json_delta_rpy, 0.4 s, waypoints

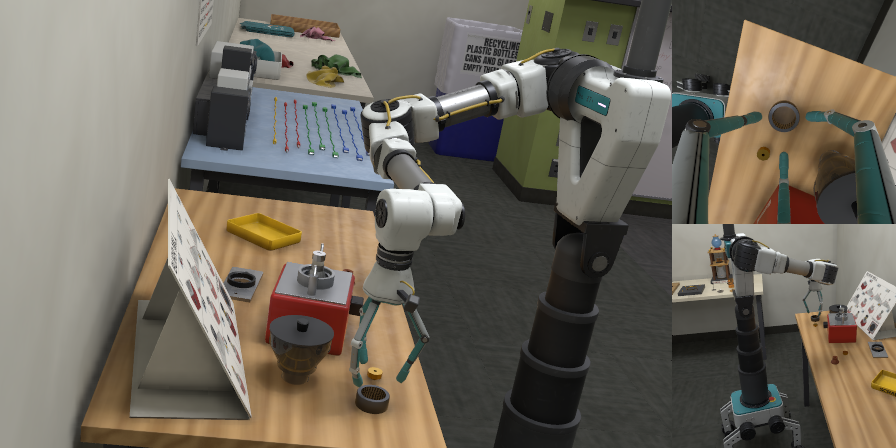R 463 184 62, -1 -1 -100, 93 -36 0, 76, tips 0 -45 199, 39 22 199, -38 22 199. Base. Camera 923 1397 772, -26 -91 -33, -96 23 14

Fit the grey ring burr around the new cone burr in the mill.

{"arm": {"position": {"x": -1.2, "y": 9.8, "z": -40.5}, "rotation": {"roll": 0.4, "pitch": -0.3, "yaw": 2.4}, "grip": 0.44, "thumb": {"thumb_x": 0.0, "thumb_y": -0.2, "thumb_z": 0.0}, "index": {"index_x": 0.1, "index_y": -0.3, "index_z": 0.0}, "middle": {"middle_x": -0.3, "middle_y": 0.1, "middle_z": 0.0}}, "base": {"forward": 0.0, "left": -0.1, "turn_left": 0.0}}
